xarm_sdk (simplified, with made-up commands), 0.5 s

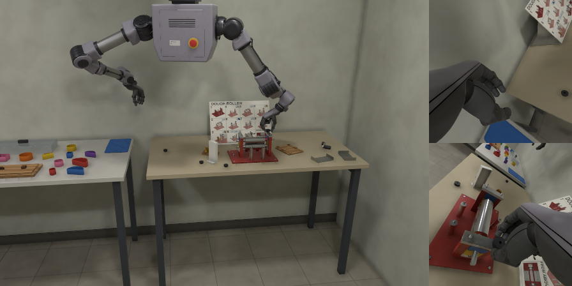R 351 -423 164, 0 0 -100, 1 100 0, 22, tips 15 28 124, 22 65 125, 5 65 125, -11 40 66, -27 37 59. L 318 385 311, 1 0 -100, -94 34 -1, 31, tips 15 -24 124, 23 -70 125, 5 -70 125, -13 -70 121, -33 -71 109. Base. Camera -1744 -383 822, 93 13 -34, 14 -99 0
right.set_servo_cartesian([350.6, -422.7, 164.0, 180.0, -0.1, 179.4])
right.set_gripper_position(197)
right.move_thumb(14.7, 27.8, 124.1)
right.move_index(22.0, 64.8, 125.5)
right.move_middle(5.0, 65.4, 125.5)
right.move_ring(-11.3, 40.2, 66.0)
right.move_little(-27.0, 37.2, 59.2)
left.set_servo_cartesian([317.8, 385.2, 311.0, -179.7, 0.3, -109.7])
left.set_gripper_position(273)
left.move_thumb(14.7, -24.0, 124.2)
left.move_index(22.5, -69.9, 125.4)
left.move_middle(5.0, -69.9, 125.2)
left.move_ring(-12.9, -70.2, 121.4)
left.move_little(-33.1, -71.1, 109.4)
base.move(0.0, 0.0, 0.0)

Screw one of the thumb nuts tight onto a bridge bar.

right.set_servo_cartesian([350.7, -423.0, 164.0, 180.0, -0.2, 155.7])
right.set_gripper_position(33)
right.move_thumb(16.5, 39.5, 121.1)
right.move_index(21.1, 56.7, 123.0)
right.move_middle(5.0, 57.6, 122.6)
right.move_ring(-11.3, 40.2, 63.0)
right.move_little(-27.0, 37.2, 57.2)
left.set_servo_cartesian([317.9, 384.9, 310.9, -179.7, 0.3, -109.6])
left.set_gripper_position(274)
left.move_thumb(14.6, -24.1, 124.2)
left.move_index(22.2, -69.9, 125.4)
left.move_middle(5.0, -69.4, 125.2)
left.move_ring(-12.4, -70.3, 121.4)
left.move_little(-32.9, -71.3, 109.4)
base.move(-0.1, 0.2, 0.0)
